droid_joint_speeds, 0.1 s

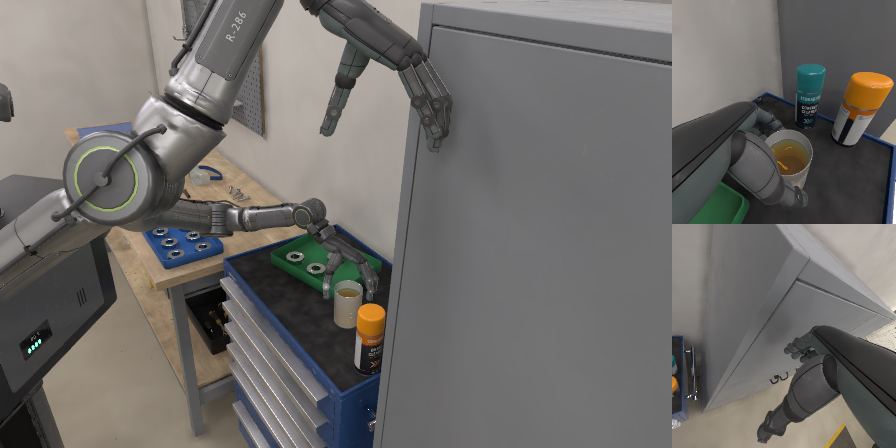R joints 123 10 33 14 -115 24, 710 12 694, 0 0 -100, 100 0 0, 114, tips 18 -13 147, 25 124 148, 5 125 149, -15 125 145, -33 123 122. L joints 13 57 105 66 -64 37, 627 456 89, 9 -49 -87, -98 -18 0, 98, tips 18 2 148, 25 -114 150, 5 -113 149, -15 -115 145, -33 -115 126. Torso joints 836. Camera 755 -586 883, -14 86 -48, 98 18 3

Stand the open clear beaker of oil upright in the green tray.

[0.00, 0.00, -0.01, 0.00, 0.01, 0.00, 0.00, 0.000, 0.000, 0.000, 0.000, 0.000, 0.000, 0.000, 0.000, 0.000, 0.000, 0.000, 0.000, 0.000, 0.000, 0.000, 0.00, 0.00, 0.00, 0.00, 0.00, 0.00, 0.14, 0.000, 0.000, 0.000, 0.000, 0.000, 0.000, 0.000, 0.000, 0.000, 0.000, 0.000, 0.000, 0.000, 0.000, 0.000, -0.001]
